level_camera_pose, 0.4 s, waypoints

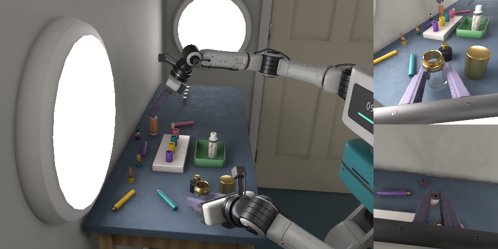R -114 493 1244, -54 84 6, 12 0 99, 19. L 46 564 798, -42 42 80, 89 0 46, 43. Base. Camera 590, 1 40 92, 100 -2 0
R472623561446584506512500599019 L512641450458542580589500546043 B500500500

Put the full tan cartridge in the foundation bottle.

R472606559446584506511500599014 L512641450458542580589500546033
